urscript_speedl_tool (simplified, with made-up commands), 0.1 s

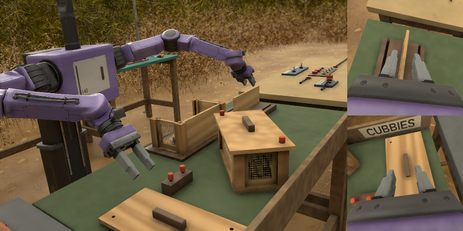R -114 376 732, 57 67 -47, -63 -1 -77, 46. L 349 363 1555, 46 69 56, 77 0 -63, 36. Base. Camera 528, -3 31 95, 100 8 0

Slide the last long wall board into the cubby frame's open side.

right: speedl(in_tool([0.000, 0.000, 0.000, 0.00, 0.00, 0.00]), a=5)
right: rq_move(130)
left: speedl(in_tool([-0.053, 0.005, 0.019, 0.00, 0.00, 0.00]), a=5)
left: rq_move(158)
set_base([0.000, 0.000, 0.00])
